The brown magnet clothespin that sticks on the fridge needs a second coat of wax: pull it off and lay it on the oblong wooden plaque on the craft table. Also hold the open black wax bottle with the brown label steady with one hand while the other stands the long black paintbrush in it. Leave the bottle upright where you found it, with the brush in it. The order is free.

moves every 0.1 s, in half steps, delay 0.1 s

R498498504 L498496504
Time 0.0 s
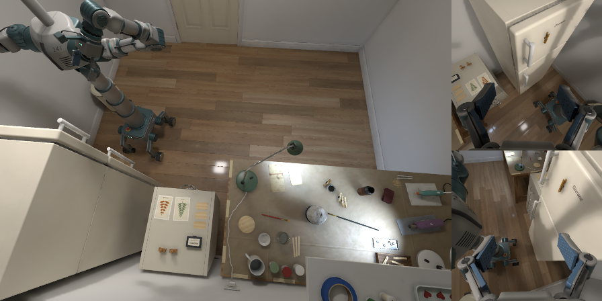C571 R230670422569565469468489406096e145696454 L363658389447566447428498570096e416685460

B499503500
B497509500
B495518500
B493528499
B490537499
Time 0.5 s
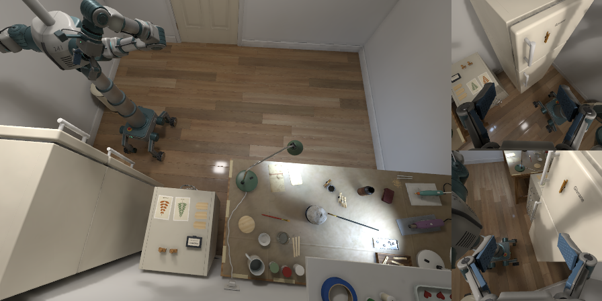C571 R234670423570564469468489406096e152695454 L367657390447567447428499570096e423685460

B487545499
B486552499
B485556499
B483560499
B482563499
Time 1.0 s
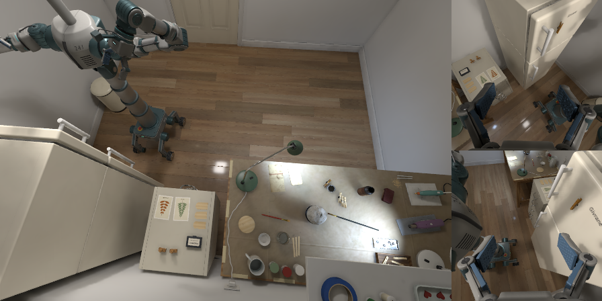C571 R264670423569565469468489406096e176695454 L396658390446566448429498570096e446686460

B482564499
B481565499
B481565499
B482564499
B484560499
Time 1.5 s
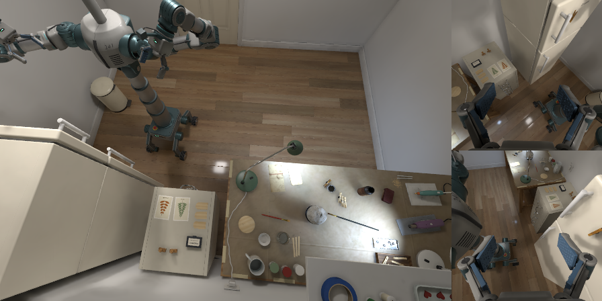C571 R300670425569565468467489406096e211696457 L432658391446566448429498570096e482685462

B485556499
B486550499
B488543499
B490534500
B492526500
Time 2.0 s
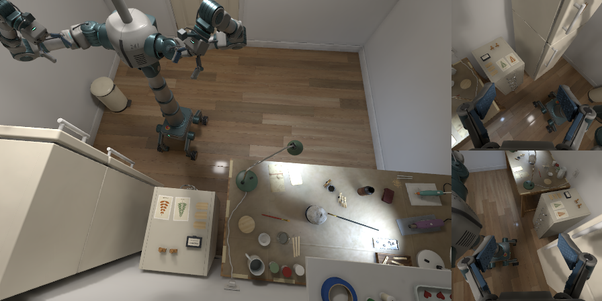C571 R330670425568566468467489406096e241696459 L463658391446566448429497571096e512684462

B495518500
B498509500
hold
hold
hold
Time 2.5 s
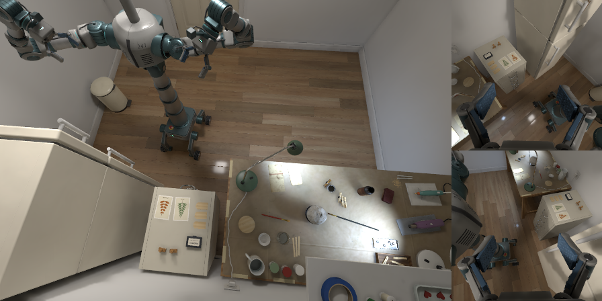C571 R335670425569565468467489406096e249697460 L467658391446566448429498571096e520683463

hold
hold
hold
hold
hold
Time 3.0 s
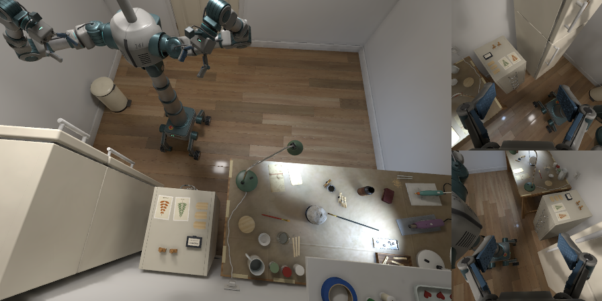C571 R335670425569565468467489406096e250696458 L468658391446566448429498571096e521685462

hold
R488502495497500490460 L485520504503502495500
R477506485492500478460 L474546504508502491500
R468510477488502471460 L464568501512504487500
R465510472486502468460 L460578500514506483500
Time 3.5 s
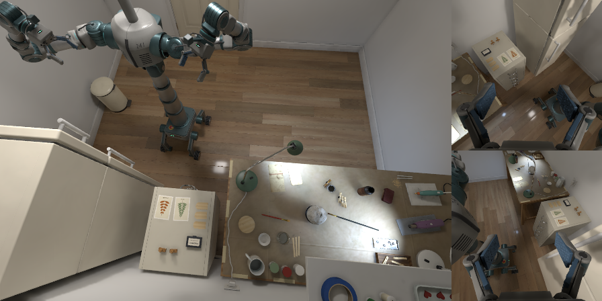C571 R332671422577554465465489407073e247704464 L464667391449572453430498572096e521688459

R468510472487502466467 L460584500514506483500
R470510473487504466500 L460586500514504486500
R472512474486506465500 L463584497514502488500
R474512475486508468500 L465582496514500491500
R475510477486510468500 L461584494513500494500
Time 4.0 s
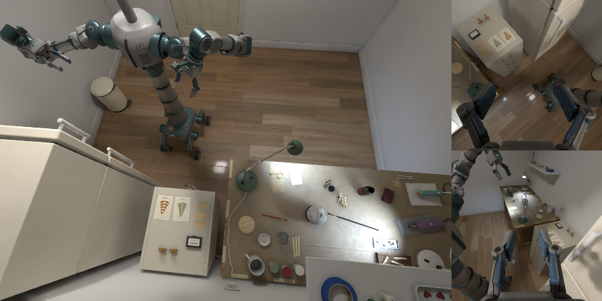C571 R324675413587522456457490410040e243722478 L454691389458583464432497573096e522693454

R475510477486512468500 L461584491512498495500
R478512477486512468500 L461582488512496498500
R479514478487514469500 L459580485510494502500
R480512480488516468500 L459580482508492504500
R482512481490518469500 L459580480508492506500
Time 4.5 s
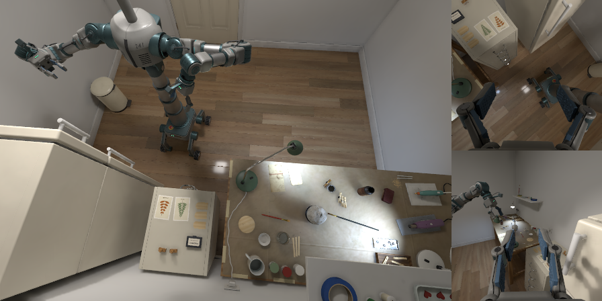C571 R319678407584493446445493417040e244734487 L444712385460587471429490570096e521696449

R482512481488520471500 L458578478506490510500
R482514481488520471500 L458576478505486512500
R480518480490522472500 L459576477506486510500
R478522477491526477500 L458578478505486509500
R474528472492530481500 L459580480502488506500
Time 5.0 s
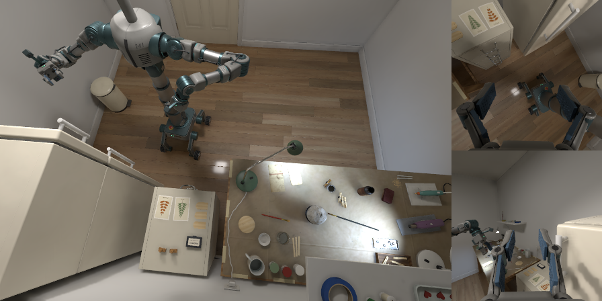C571 R313682401566466433429503429040e249748494 L432735379455585473424479561096e519707440

R473534468491532484500 L459580482503488503500
R470536468491534489500e456388535 L457580484503488500500
R463540466495536494500 L457582486500488497500
R456546464499538498500 L460582487499488493500
R458550462501538504500 L460584490499490490500
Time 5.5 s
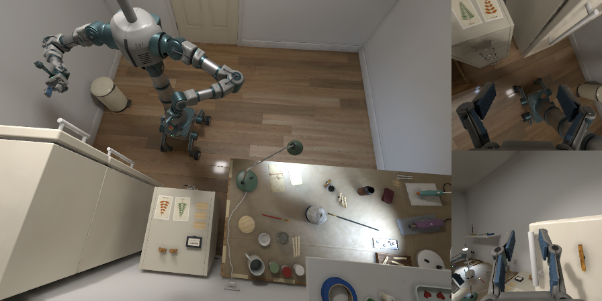C571 R305693391539455419412507454040e243732502 L421758374458586471418477552096e512726429

R462550461504538507500 L461584494500492487500
R465548462506536510500 L462584495498492486500
R466548463508534512500 L463582497497492481500
R465546464506534513500 L463582500497492481500
R466544466505534512500 L466574500497494481500
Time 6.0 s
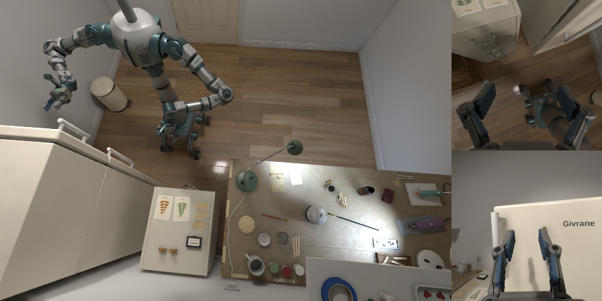C571 R294708379510462408401499489040e244736495 L409784371473591467412490546096e495749420

R471542469505530509500 L472566500499494483500
R479530478504524507500 L479550502498496488500
R486520486502516506500 L486534502498498491500
R493508495503508503500 L494516502
hold
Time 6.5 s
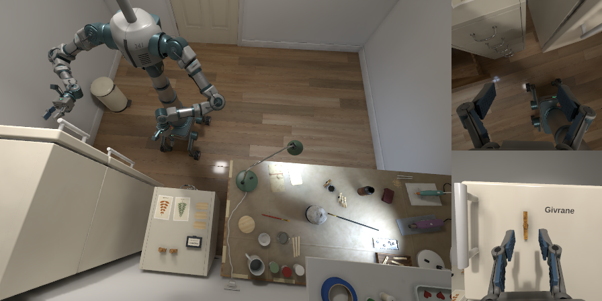C571 R288717373495465407401493508040e247741490 L404796371484593466410500543096e486757418

hold
hold
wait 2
R504494502 L503496503
R505492503 L504494502
hold
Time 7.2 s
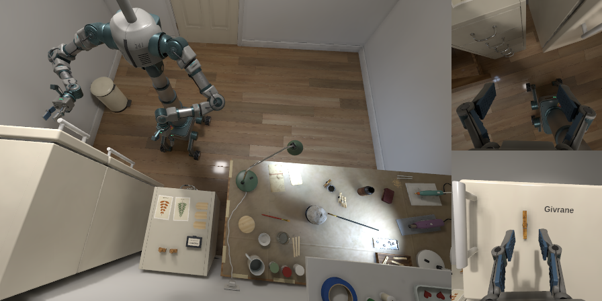C571 R289716373495465406401493508040e247741490 L404796371484593466410500543096e486757418

hold
R503492479499500498492 L503498503
R502488453
R502486441500502497500
R502486441500502497500
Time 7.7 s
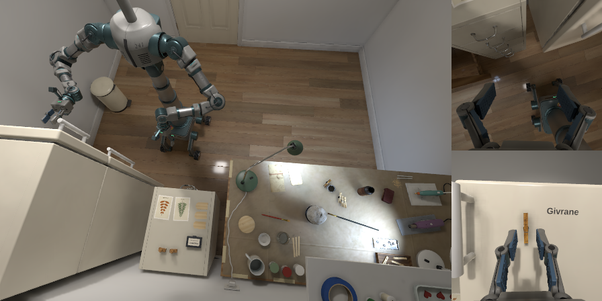C571 R289714365494465407401494509032e249745482 L404796371484593466410500543096e486757418

R503490451500500497500
R502492462
R501494470
R499496477
R500498487
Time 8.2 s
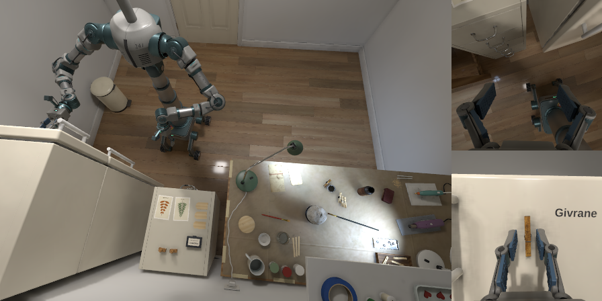C571 R289713354493465407401495509032e253747473 L404796371484593466410500543096e486757418

R500496497
hold
hold
R501496504500500500475
hold
R501498502
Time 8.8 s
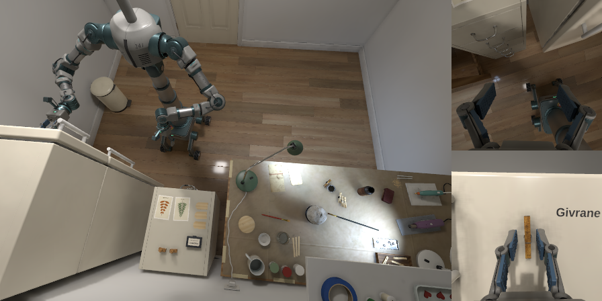C571 R289713353493465407401495509024e253747472 L404796371484593466410500543096e487757418

hold
hold
hold
hold
hold
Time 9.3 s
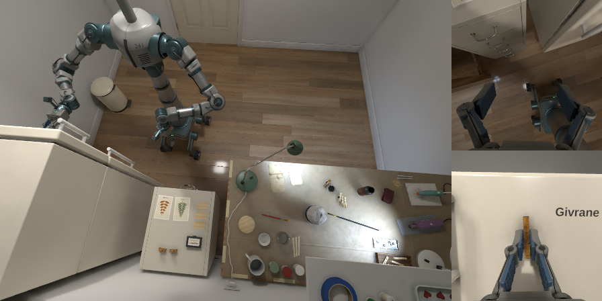C571 R289714353493465406401495509010e253747472 L404796371484593466410500543096e486757418

hold
hold
hold
R503498529
R509502558502500499500
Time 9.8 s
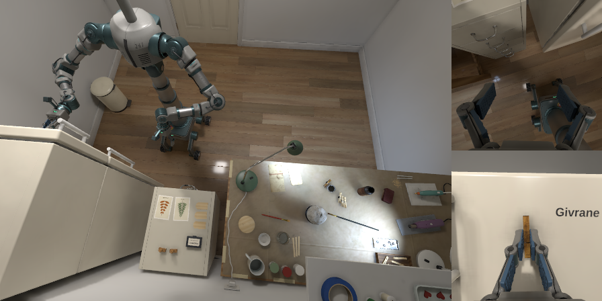C571 R288714353493465407401495509010e253747472 L404796371484593466410500543096e486757418

R513520571510502499500
R516540568521504500500
R516560552528506500500
R513572537534506500500
R513576528538506499500
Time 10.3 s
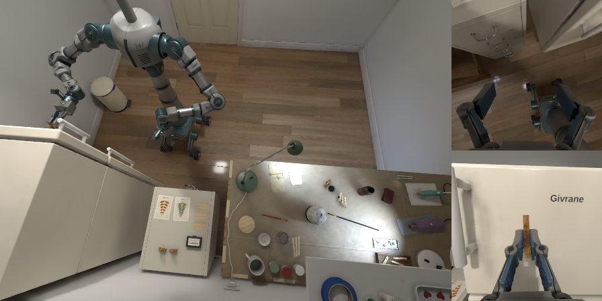C571 R291722369491478403401494511009e248742484 L404796371484593466410500543096e487757418

R515576530537506497500
R516574531537504497500
R517574530537504497500
R518572527537504497500
R519572526537504497500
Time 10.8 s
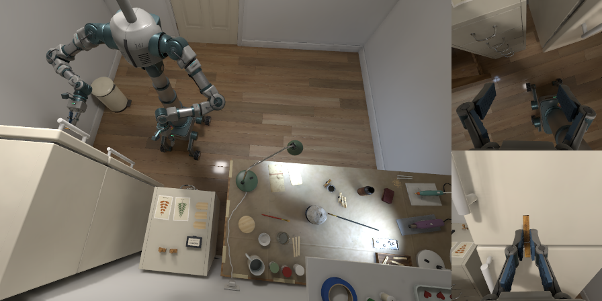C571 R295743376486513402401492513009e247740487 L404796371484593466410500543096e486757418

R522570526537502495500
R522568526537502495500
R523566525537502495500
R526566525536502493500
R528564524536500493500
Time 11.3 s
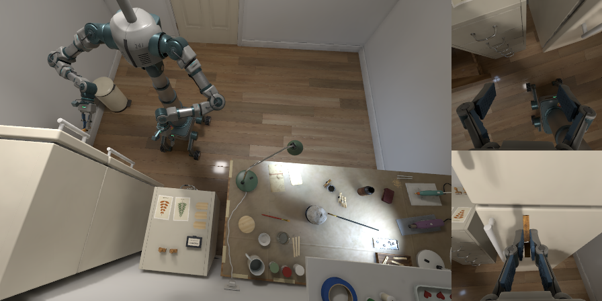C571 R300763383485546413401491512009e248742483 L404796371484593466410500543096e486757418

R528564524538500492500
R528562524536500490500
R529562522536500490500
R531562524536500490500
R531562524536500490500
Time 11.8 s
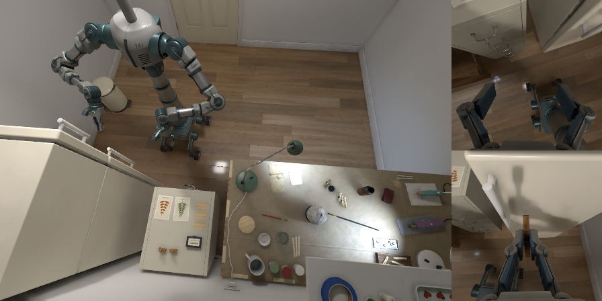C571 R307781389490574433401495510009e252746476 L404796371484593466410500543096e486757418

R527558522535500492500
R525552521530500493500
R520538517523500493500
R514526514516500494500
R506512508509500498500
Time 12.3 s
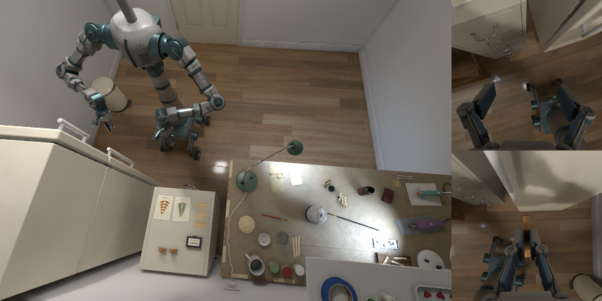C571 R314797394496590458400500509009e257751470 L404796371484593466410500543096e486757418

hold
hold
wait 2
R498498501
hold
R498498501
